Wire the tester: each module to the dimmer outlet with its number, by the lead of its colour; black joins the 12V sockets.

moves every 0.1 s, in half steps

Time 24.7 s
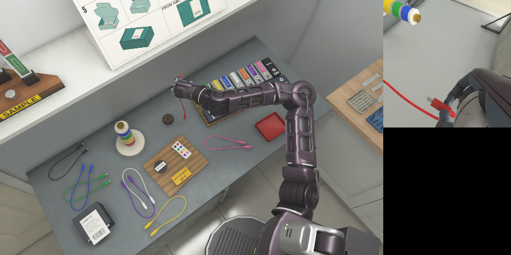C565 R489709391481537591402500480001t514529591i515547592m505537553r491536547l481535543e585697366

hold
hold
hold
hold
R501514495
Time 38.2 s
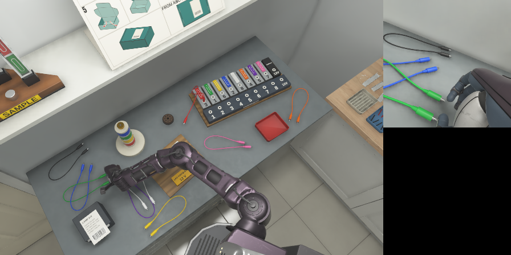C565 R406805329470594484454500589012t514523590i514557591m505536562r492534555l482533550e492740331

R483518487502498499500
R470532480
R464538477500496500500
R473540481
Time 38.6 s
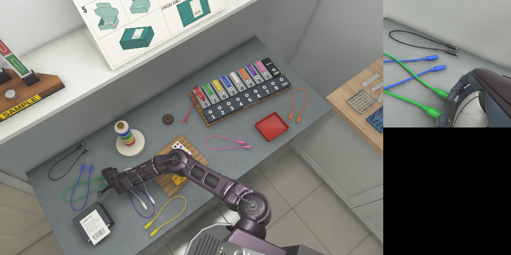C565 R401810326470594484452500588012t514523590i514557591m505536562r492534555l482533550e487743324

R486536487
R497526495
R501518497
R500508500
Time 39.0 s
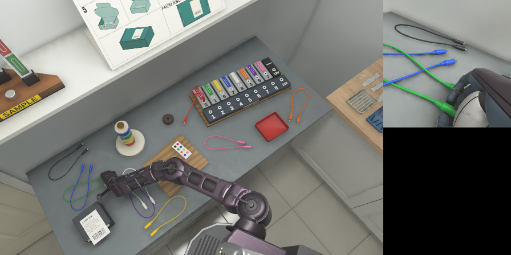C565 R399816325470594483452501588012t514523590i514557591m505536562r492534555l482533550e485747319

hold
hold
Rm500501501
R502500496
